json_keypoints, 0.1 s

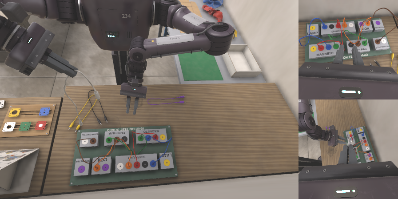R 481 -118 1381, 12 69 -71, 98 -18 0, 2. L 468 39 1085, 69 -16 -70, -22 -98 1, 21. Base. Camera 769 37 1722, -49 12 -87, 9 99 9
{"right": {"points": [466.3, -200.7, 1466.4, 470.3, -115.6, 1381.3, 491.7, -119.5, 1381.2]}, "left": {"points": [384.9, 58.5, 1170.0, 463.5, 19.7, 1085.6, 472.3, 59.2, 1085.4]}, "base": [0.0, 0.0, 0.000]}

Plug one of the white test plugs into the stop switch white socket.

{"right": {"points": [492.9, -207.2, 1466.1, 498.5, -122.4, 1380.9, 518.2, -126.0, 1380.9]}, "left": {"points": [383.2, -0.6, 1164.0, 461.9, -39.1, 1079.6, 470.7, 0.4, 1079.5]}, "base": [-0.1, 0.0, 0.000]}
